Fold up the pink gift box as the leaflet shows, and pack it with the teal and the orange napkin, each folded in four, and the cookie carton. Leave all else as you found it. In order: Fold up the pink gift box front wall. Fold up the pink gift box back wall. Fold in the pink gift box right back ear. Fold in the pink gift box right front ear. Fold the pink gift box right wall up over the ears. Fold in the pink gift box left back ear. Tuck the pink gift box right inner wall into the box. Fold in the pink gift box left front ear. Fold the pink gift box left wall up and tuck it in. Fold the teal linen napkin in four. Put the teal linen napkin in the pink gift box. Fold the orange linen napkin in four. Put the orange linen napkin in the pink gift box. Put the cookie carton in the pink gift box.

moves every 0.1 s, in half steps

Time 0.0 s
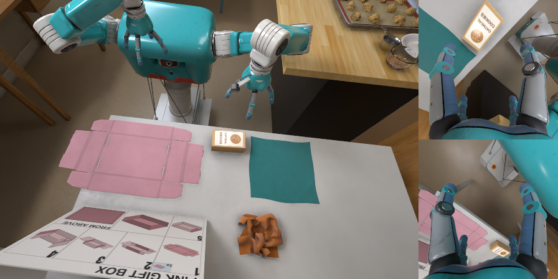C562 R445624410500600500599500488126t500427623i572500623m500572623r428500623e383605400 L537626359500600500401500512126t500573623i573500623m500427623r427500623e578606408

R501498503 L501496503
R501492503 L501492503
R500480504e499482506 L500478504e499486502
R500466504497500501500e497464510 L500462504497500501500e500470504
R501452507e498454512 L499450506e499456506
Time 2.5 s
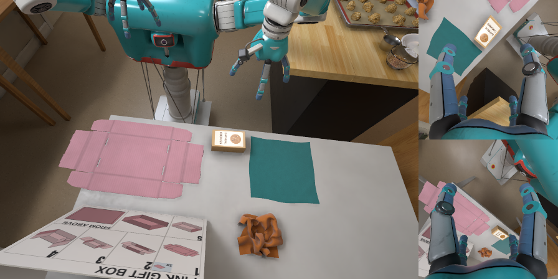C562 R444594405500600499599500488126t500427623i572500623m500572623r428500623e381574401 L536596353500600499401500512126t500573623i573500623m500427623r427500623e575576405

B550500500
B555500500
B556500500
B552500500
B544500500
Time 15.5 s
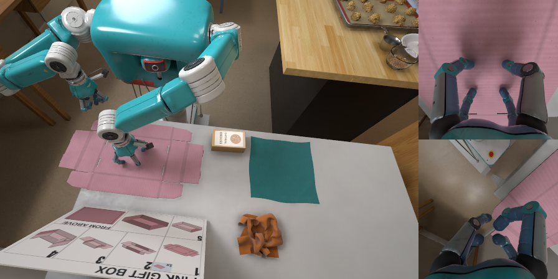C562 R394659374500600500487500401006t500500623i519500591m500519591r481500591e328634379 L434676327500600500562500421068t500540623i540500623m500458623r460500623e498592343

L500498500500500500500t500498500i498500500r501500500
L502494501t500496500i495500500m500505500r504500500
L506488501t500496500r505500500
L512484502t500496500i495500500m500506499r505500500
L521482500t500496500i495500500m500505500r505500500
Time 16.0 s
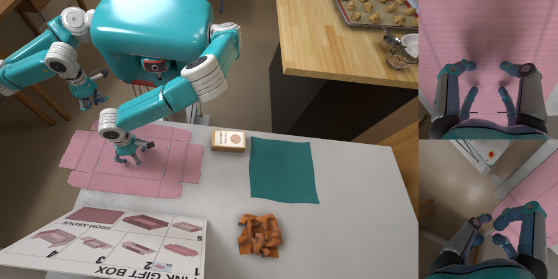C562 R394659374500600500487500401006t500500623i519500591m500519591r481500591e328634378 L436674327500600500562500421058t500535623i535500623m500464623r463500623e500590343

L538486498t500496500m500505500r505500500
L552490496t500496500i494500499m500507499r507500499
L565492497t500499500i499500500m500502500r502500500
L575494495t500496499i494500498m500507498r507500498
L578494494t500501500i502500500m500499500r499500500
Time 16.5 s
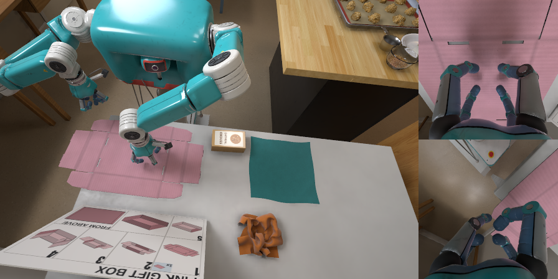C562 R394659374500600500487500401006t500500623i519500591m500519591r481500591e328634378 L452672325499600500562500421047t500530622i529500622m500471622r470500622e513586343

L578496494i502500501
L578496494t500502501
L579496492r499500501
L579496492
L578496494
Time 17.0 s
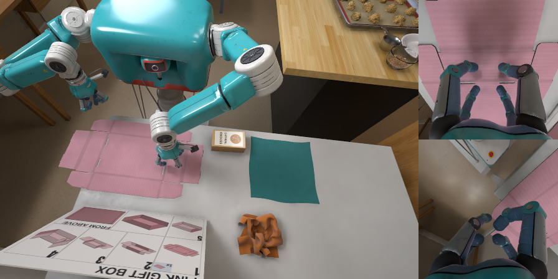C562 R394659374500600500487500401006t500500623i519500591m500519591r481500591e328634379 L473671323499600500562500421051t500532623i532500623m500468623r468500623e532583344

L578496494
L578496494
L578496494
L578496494501500498500e557498524
L574496494e552496526
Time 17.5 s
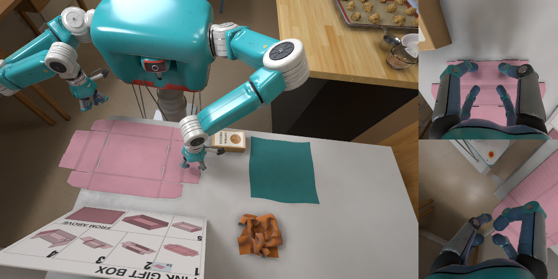C562 R394659374500600500487500401006t500500623i519500591m500519591r481500591e328634379 L494671321500600500562500421051t500532623i532500623m500468623r468500623e550583350

L565498497
L554502497
L542506498
L530508498
L523510499
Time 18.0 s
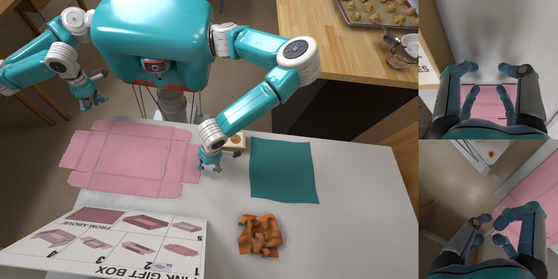C562 R394659374500600500487500401006t500500623i519500591m500519591r481500591e328634378 L506673320500600500562500421051t500532623i532500623m500468623r468500623e559584355

L513508500
hold
hold
hold
hold
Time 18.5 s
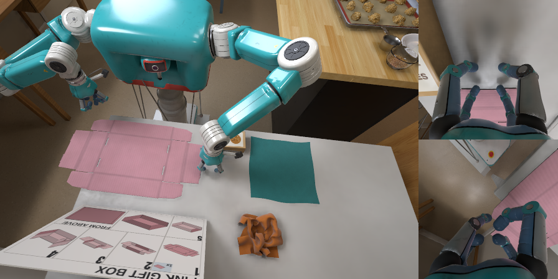C562 R394659374500600500487500401006t500500623i519500591m500519591r481500591e328634378 L507675320500600500562500421051t500532623i532500623m500468623r468500623e560585355

L499498502
L499502502
L500504500
L500502500
L501502503
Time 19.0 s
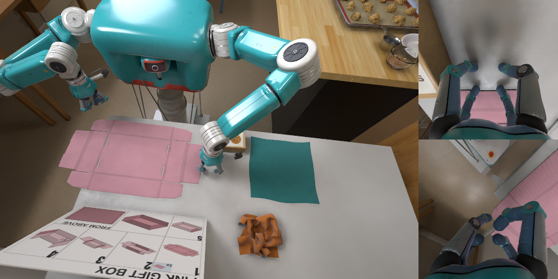C562 R394659374500600500487500401006t500500623i519500591m500519591r481500591e328634378 L507676320500600500562500421051t500532623i532500623m500468623r468500623e560585354

L501502503
L499504502
L501496503
L501496503r499500500
hold
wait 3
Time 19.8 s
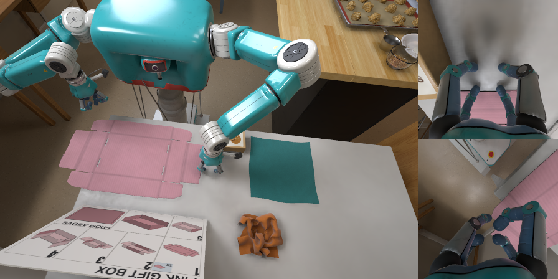C562 R394659374500600500487500401006t500500623i519500591m500519591r481500591e328634378 L507676320500600500562500421051t500532623i532500623m500468623r469500623e560586354

hold
L500498500
hold
L495500502
L489500503
L486500504
L486498504i499500500
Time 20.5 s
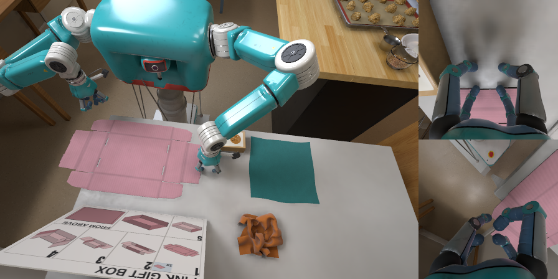C562 R394659374500600500487500401006t500500623i519500591m500519591r481500591e328634378 L505676320501600500561500421051t500532623i532500623m500468623r469500623e559586353

L485498503r498500501
L483498502
L482498504
L482498504
L482498504i499500500r497500501
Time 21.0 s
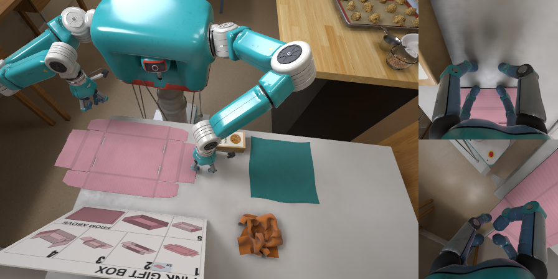C562 R394659374500600500487500401006t500500623i519500591m500519591r481500591e328634378 L501676320500600500562500421051t500532623i532500623m500468623r469500623e556585352

L483498502
L483498502
L482498504
L482498504r496500501
L482498504
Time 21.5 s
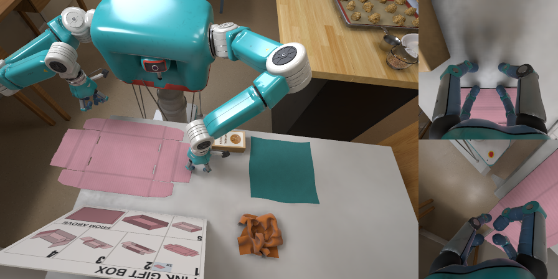C562 R394659374500600500487500401006t500500623i519500591m500519591r481500591e328634378 L496676321500600500562500421051t500532623i531500623m500468623r469500623e553585350

L482498504i501500500
L483498502
L481498501r496500501
L480498503
L482498504
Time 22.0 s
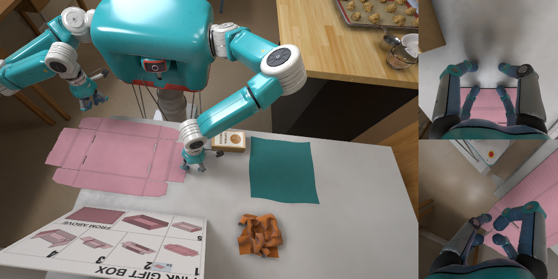C562 R394659374500600500487500401006t500500623i519500591m500519591r481500591e328634378 L492676321500600500562500421051t500532623i532500623m500468623r468500623e549586348

L485498503r496500501
L487498502
L492498502
hold
hold
hold
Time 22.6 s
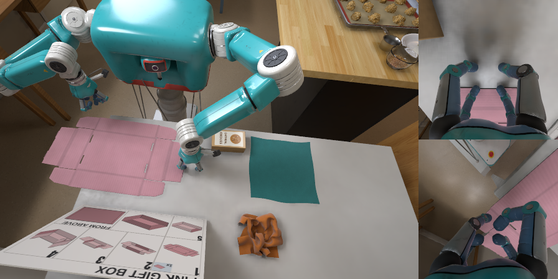C562 R394659374500600500487500401006t500500623i519500591m500519591r481500591e328634378 L489676322500600500562500421051t500532623i532500623m500468623r468500623e547586347

L499492502t500495500i492500500m500507501r506500501
L499486502i490500500m500510501r510500500
L495482502t500495500i495500500m500507501r506500500
L485484503t500495500i494500500m500506500r507500499
L466486504t500495500
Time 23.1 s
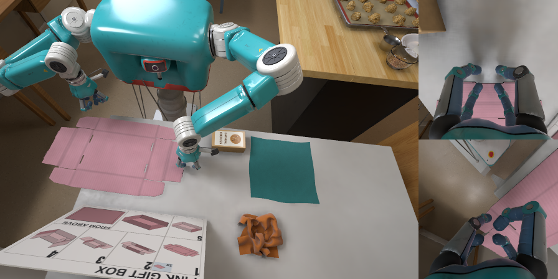C562 R394659374500600500487500401006t500500623i519500591m500519591r481500591e328634378 L487674322500600500562500421035t500525623i524500623m500477624r476500623e546585348

L449488507t500497499i495500498m500506498r506500498
L434490508t500492497i487500495m500513495r514500495
L426494510t500498500i499500500m500500499r501500500
L424494511t500500501i503500501m500497501r497500501
L424494511
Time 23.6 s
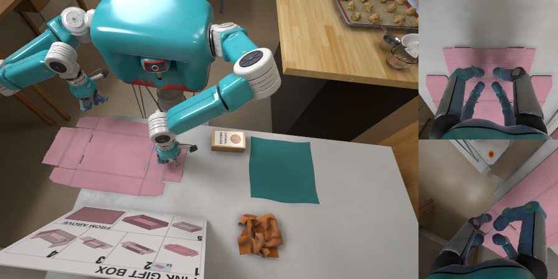C562 R394659374500600500487500401006t500500623i519500591m500519591r481500591e328634378 L468672324500600500561500421027t500521623i520500622m500481622r481500622e532585344

L425494509
L425494509
L425494509
L424494511
L431496510m500499500
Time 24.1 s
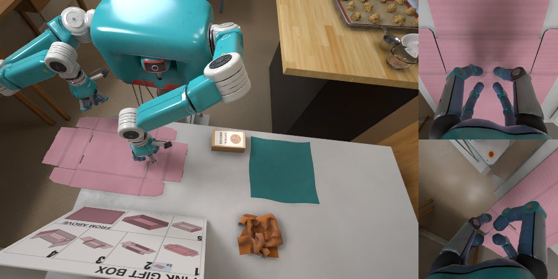C562 R394659374500600500487500401006t500500623i519500591m500519591r481500591e328634378 L450672326500600501562500421029t500522623i522500623m500479623r479500623e514587342

L439498508
L451500507
L464504508
L475508505
L482510504
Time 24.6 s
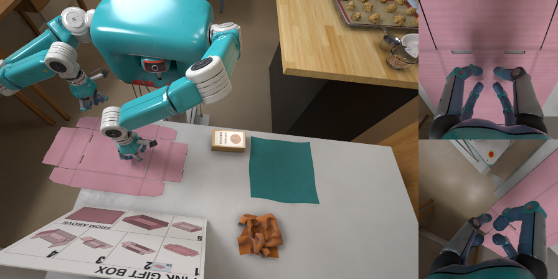C562 R394659374500600500487500401006t500500623i519500591m500519591r481500591e328634378 L437673328500600501562500421030t500522623i522500623m500478623r479500623e503591343

hold
hold
hold
L500498500
L500502500
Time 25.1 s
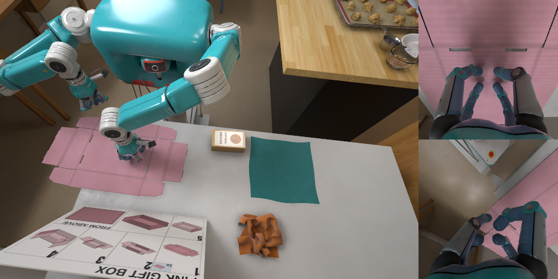C562 R394659374500600500487500401006t500500623i519500591m500519591r481500591e328634378 L436674328500600500562500421030t500522623i522500623m500478623r479500623e501591343

L499504502
L499502502
L501502503
L502504501
L502504501
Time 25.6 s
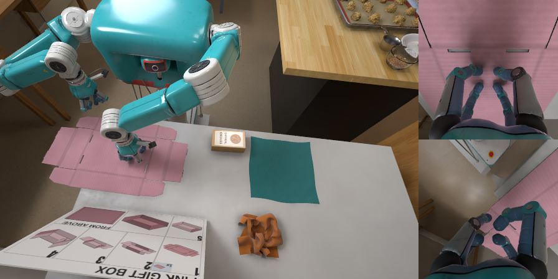C562 R394659374500600500487500401006t500500623i519500591m500519591r481500591e328634378 L436676328500600500562500421030t500521623i522500623m500478623r479500623e501592342

L499498502
hold
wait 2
Lm500500501
hold
hold
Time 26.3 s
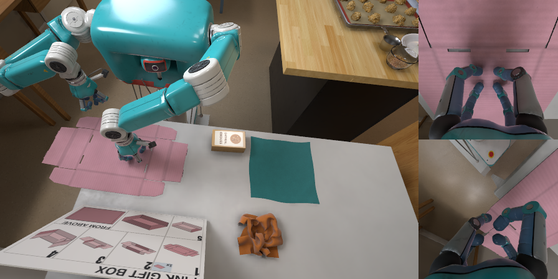C562 R394659374500600500487500401006t500500623i519500591m500519591r481500591e328634378 L436676328500600500562500421030t500522623i522500623m500479623r479500623e501592342

L500500500
L502504501
L502508501
Lm500499501
hold
L502510501m500498501
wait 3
Li500500501r500500501
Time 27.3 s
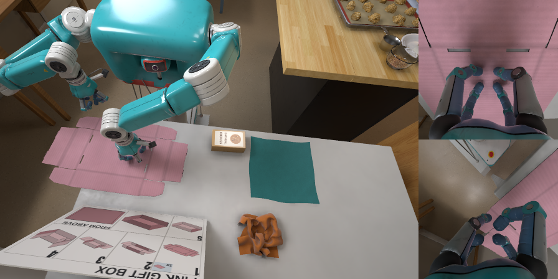C562 R394659374500600500487500401006t500500623i519500591m500519591r481500591e328634378 L436676328500600500562500421030t500522623i522500623m500479623r479500623e501592342

hold
Lm500498502
Lm500497502
Lr499500501
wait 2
R502516501505500498500e494500506
R504536502510500499500e489500512
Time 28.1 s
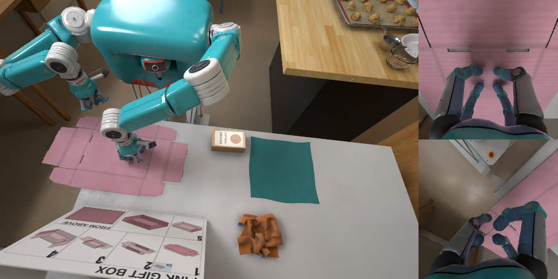C562 R394661374501600502488502401006t500500623i519500591m500519591r481500591e327634379 L436676328500600500562501421029t500522623i522500623m500479623r479500623e501592342

R504544502510500499500e489498512 Lm500496501
R506544501507500499500e491496509
R506544501e492498507
R504540502e494496506
R502532501e494502506 L502510501r498500501
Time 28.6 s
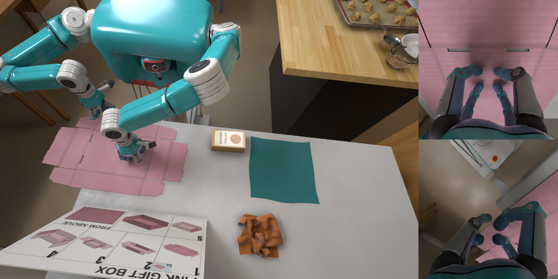C562 R396673375501600508487508401006t500500623i519500591m500519591r481500591e325633381 L436676328500600500562500421030t500522623i522500623m500479623r479500623e501592342

R500522500 Lm500496502
R500518500
R500516500
R500516500
R501516498
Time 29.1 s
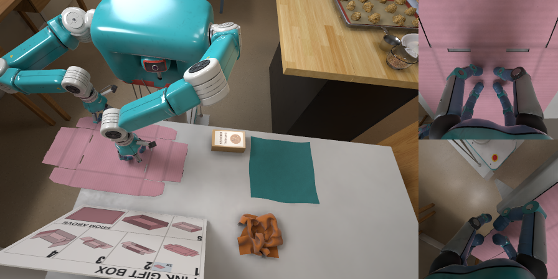C562 R396679375501600507487508401006t500500623i519500591m500519591r481500591e325636383 L436676328500600500562500421030t500522623i522500623m500479623r479500623e501592342

R499512493
R498508487
R498502487496500500500
R499500486492500502500 Lr497500501
R498500483490500501500
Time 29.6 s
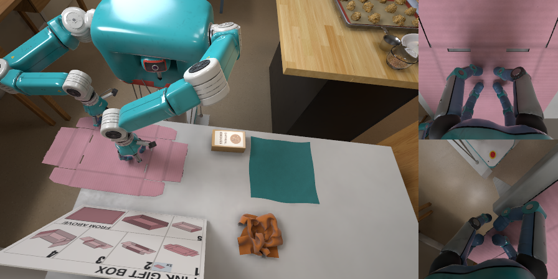C562 R395681372501600504487504401005t500500623i519500591m500518590r481500591e325637383 L436676328500600500562500421030t500522623i522500623m500479623r479500623e501592342

R498498483493500501500 Lm500495502
R498490492496500500500m500501501
R499482497m500501501
R500480500
R500480500
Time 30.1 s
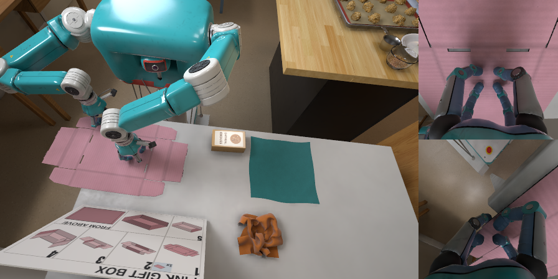C562 R395679370501600500487500401007t500499624i519500591m500520591r481500591e325636382 L436676328500600500562501421030t500522623i522500623m500479623r479500623e501592342

R501478498t500501499
R499478497t500502499
R498480495
R498480495t500504498 Lr496500501
R499478493t500505497 L502510501
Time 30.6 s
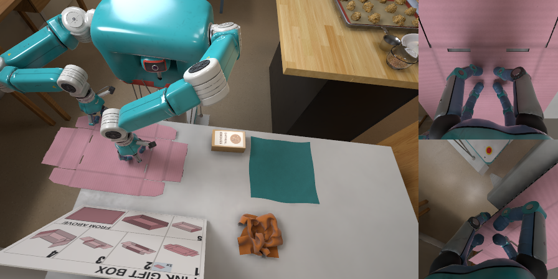C562 R395675369501600500488501401010t500496625i519500591m500520591r481500591e325633382 L436676328500600500562501421030t500522623i522500623m500479623r479500623e501592342

R500478491t500506497
R500480491t500507496
R501480489t500508496 Lr496500502
R500480487t500509495 Li499500500m500494502
R500482487t500510494 L504512502
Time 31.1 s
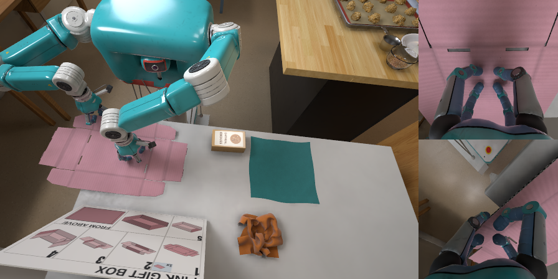C562 R394671367500600501488501401011t500495626i519500591m500520591r481500591e325630381 L436675328499600500562501421030t500522623i522500623m500479623r479500623e501592342

R500482487t500511494 Lm500494503
R501482485t500512493
R501484485
R500486487t500511493 Lm500493503
R500486487 Lr496500502
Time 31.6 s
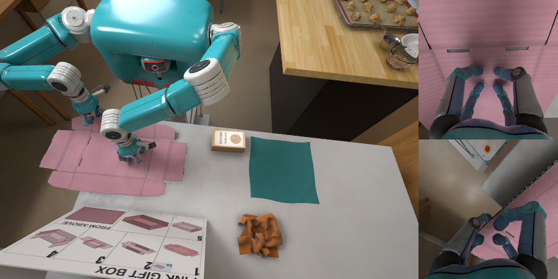C562 R394668364500600501488501401007t500500623i519500591m500520591r481500591e325629380 L436675327499600500562500422029t500522623i521500623m500479623r478500623e501592342

R501486485
Li501500500
Rt500508495
Lm500492503
L502512508
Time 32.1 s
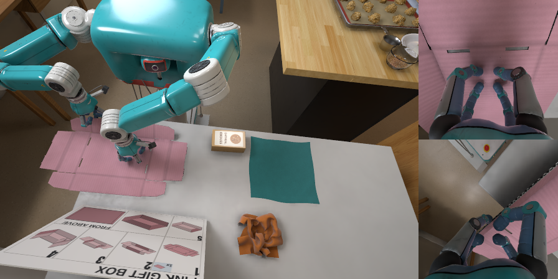C562 R394667362500600501487501401005t500502622i519500591m500520591r481500591e325628380 L436676327499600500562500422030t500522623i521500623m500479623r478500623e501592342

Rt500507496
Rt500506496
Rt500506497
Rt500505497 L503516506501502498500i501500501m500491503r497500502
L503522506
L503524506
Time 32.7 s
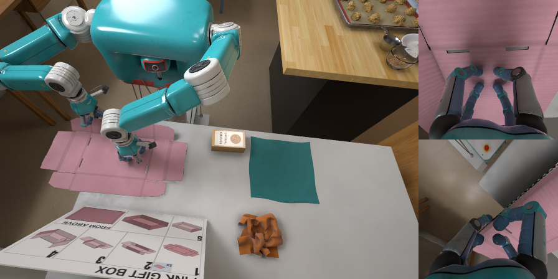C562 R394667362500600501487501401005t500502623i519500591m500520591r481500591e325628380 L436676327499600499562500421029t500522623i521500623m500479623r478500623e501592342

Rt500505497 L503526506
Rt500504497 Li502500501
L503528506m500490503
hold
Rt500504497
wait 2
Rt500504498 L503526506i502500502
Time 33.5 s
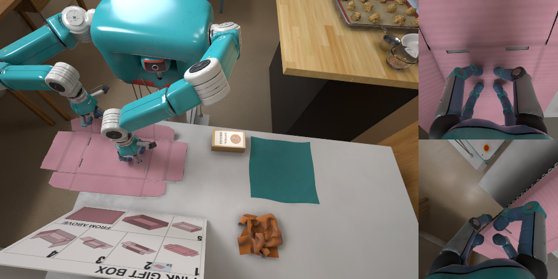C562 R394667362500600500487500401006t500501623i519500591m500520591r481500591e326628380 L436676327499600499562500421029t500522623i521500623m500479623r478500623e501592342

Lm500489503
Rt500504498
Rt500504497
hold
Li503500502
hold
R498498499
R498502499
R496504500
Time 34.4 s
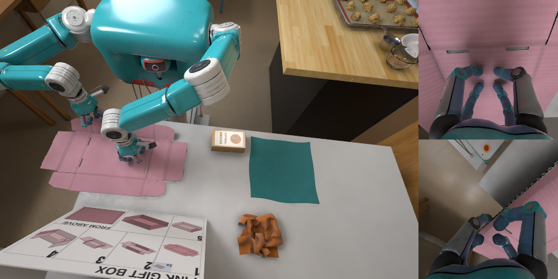C562 R394668363501600500487500401006t500500623i519500591m500520591r481500591e325628380 L436676327499600499562500421030t500522623i521500623m500478623r478500623e501592342

R496504498 Lm500489503
R500502496 Lm500489504r498500501
R503498495 L503528506
R504496493t500505498 Li504500502
R506494489 Li504500503
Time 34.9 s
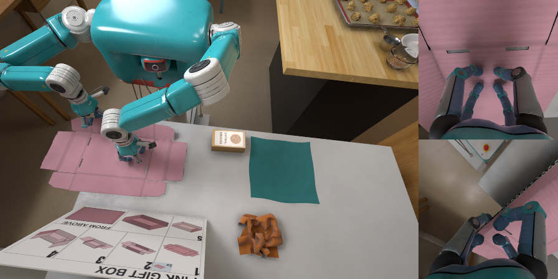C562 R394668362501600500488500401007t500499623i519500591m500520591r481500591e325629380 L436676327499600499562500421030t500522623i521500623m500478623r478500623e501592342

R508494489
R510492490e508484489
R510492490e506478489
R508492489t500507496e507480490
R508492489e506488492
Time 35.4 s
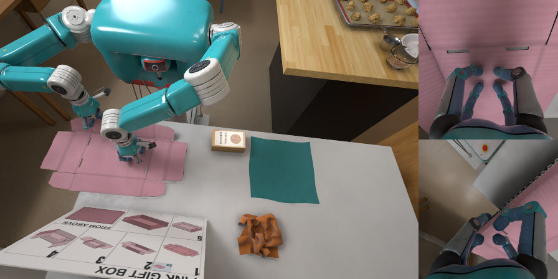C562 R396668360500600500488501401008t500499624i519500591m500520591r481500591e327626378 L436676327499600500562500421030t500522623i521500623m500478623r478500623e501593342

R509492487
R511492488t500508495 Li505500502
R511492488
R511492488
R509492487 Li505500503
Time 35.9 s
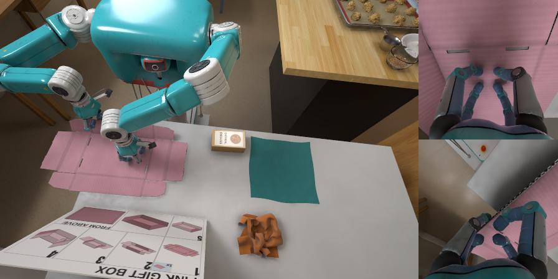C562 R398667358500600501487501401008t500499624i519500591m500520591r481500591e329625375 L436676327499600499562500421030t500522623i521500623m500478623r478500623e501592342

R509492487t500508494
R511492488t500509494
R511494488 Li506500503
R509494487
R510494485
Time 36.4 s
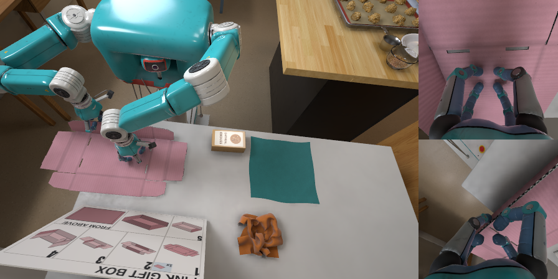C562 R400666356500600501487501401007t500500623i519500591m500520591r481500591e332625373 L436676327499600500562500421030t500522623i521500623m500478623r478500623e501592342

R512494486
R509496487
R505496487 Lr499500501
R502496488t500508495
R504496488 Li507500503
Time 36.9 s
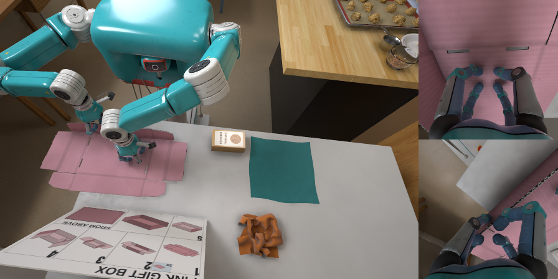C562 R402665354501600501488501401006t500500623i519500591m500520591r481500591e333625372 L436676327499600500562500421030t500522623i521500623m500478623r478500623e501592342

R505498487
R503498486
R503498486
R504498488
R504498488t500506496
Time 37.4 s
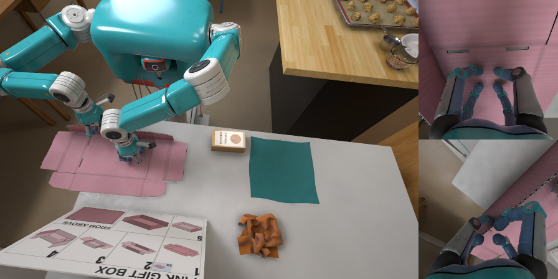C562 R402665351501600500487501401005t500501622i519500591m500520591r481500591e334625371 L436676327499600500562500421030t500522623i521500623m500478623r478500623e501592342

R505500487 Lm500489504
R505500487t500506497
R504500488 Li508500503
Rt500505497
Rt500505497
